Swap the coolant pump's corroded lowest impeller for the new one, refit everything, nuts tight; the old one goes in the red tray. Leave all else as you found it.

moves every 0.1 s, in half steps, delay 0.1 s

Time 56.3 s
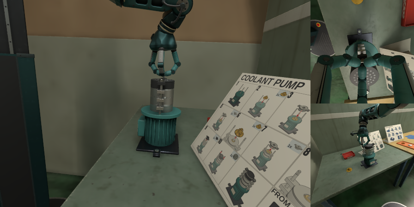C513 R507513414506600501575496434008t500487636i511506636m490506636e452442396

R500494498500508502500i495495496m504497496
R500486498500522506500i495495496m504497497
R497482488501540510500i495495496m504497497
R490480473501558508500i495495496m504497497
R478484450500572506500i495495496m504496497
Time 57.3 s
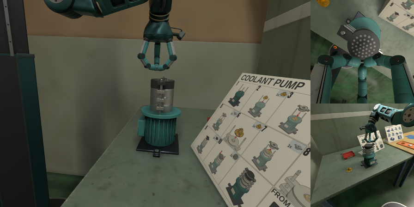C513 R498507393500600500482500402008t500487636i511506636m490506635e429465383

R461504417500598500500i493494494m506495495
R461522419500596502500t500507495i493494494m506495495
R466550428498584502500i493494494m506495495
R471578442498570500500i493493494m506495495
R477600458498554500500i493493494m506495495
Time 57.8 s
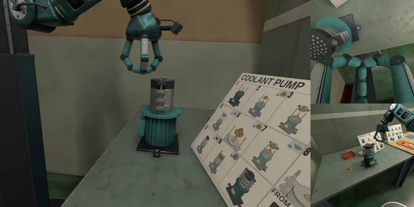C513 R488513372499600501415500447008t500487636i511506636m490506635e412474381

R482612471498538500500i493493494m506495495
R484620479498528500500i493493494m506495495
R485624483498524500500i493493494m506495495
R485624485498522498500i493493494m506494495
R487622485498522498500i493493494m506494495
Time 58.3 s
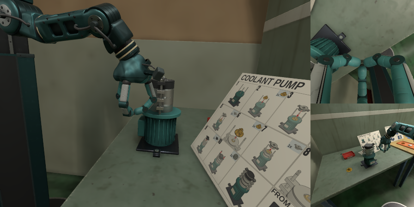C513 R484543365499600501403499477008t500487636i511506636m490506635e405476382

R487612487498520500500i493493494m506494495
R491598489498518500500i493493494m506494495
R493576493498512498500i493493494m506494495
R496552496500506498500i493493494m506494495
R496530498i493493494m506494495
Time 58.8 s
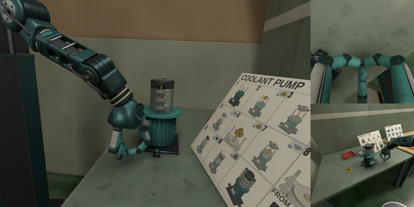C513 R481568362500600500400500492008t500487636i511506636m490506635e413473379

R498512500i493493494m506494495
Rt500505496i496495496m503496497
Ri496495496m503496497
Ri496495496m503496497
R502504500i496495496m503496497
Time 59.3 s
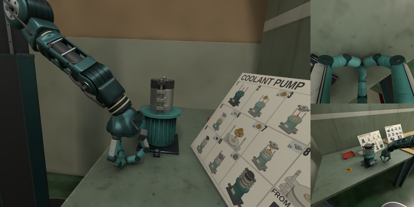C513 R481570362500600500400500493008t500487636i511506636m490506635e414473379

R502510500i496495496m503496497
R502512500i496495496m503496497
R500512500i496495497m503496498
R500508500i496495496m503496498
R498506500t500506496i495494496m504496498
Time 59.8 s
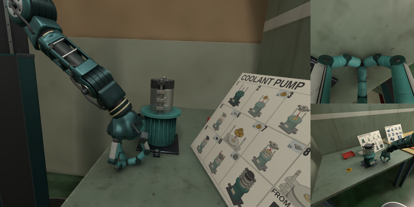C513 R481572362500600500400500492008t500487636i511506636m489506635e418471378

Ri494493495m505495497
Rt500507496i493493495m505494497
Ri493493495m505494497
Rt500503498i496496498m503497499
Rt500500499i499500500m501500500
Rt500499500i501500500m499500500
Rt500498500i502501500m498501500
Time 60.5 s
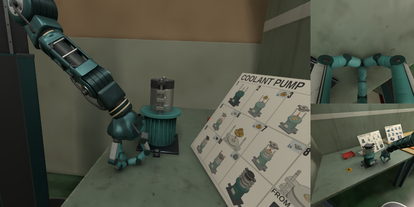C513 R481572362500600500400500492009t500487635i511506636m489506634e418471377

Rt500498500i503501500m498501500
Rt500497500i503502500m497502500
Rt500494501i507504501m495503501
Rt500493502i507504502
Rt500493502i507504502
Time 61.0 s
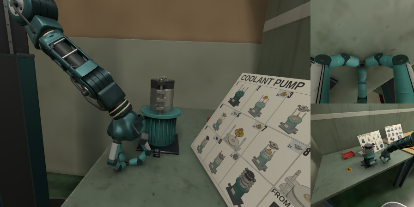C513 R481573362500600500400500493019t500482635i515509635m485509635e418471377

Ri505503502m498501502
hold
Ri503502502
Rt500499501i502501501
Rt500503499i497499499m503498499
R498498502t500506498i494496497m506497497
R498488502t500508496i491495494m509495494
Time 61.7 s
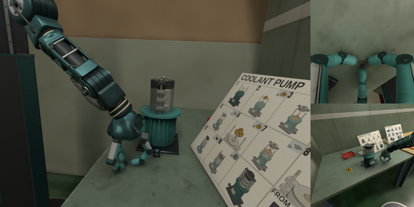C513 R481573362500600500400500492023t500479636i518510636m484509636e417471378

R500474500t500499501i500500501m497502501
R498464500i503502503m495503503
R498466500t500496503
R498474500
R500484498
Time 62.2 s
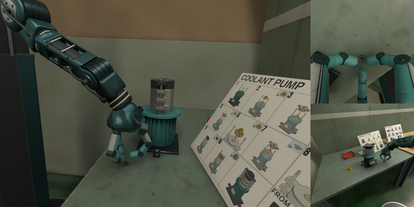C513 R481565363500600500400500492022t500480636i516509636m484509636e410475380

hold
R500498500498500500500
hold
hold
hold
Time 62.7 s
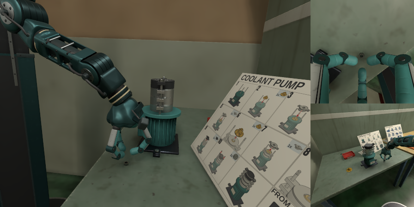C513 R481564362500600499400500492022t500480636i517510636m483510636e409475381

hold
hold
R502502500
R502502502
hold
hold
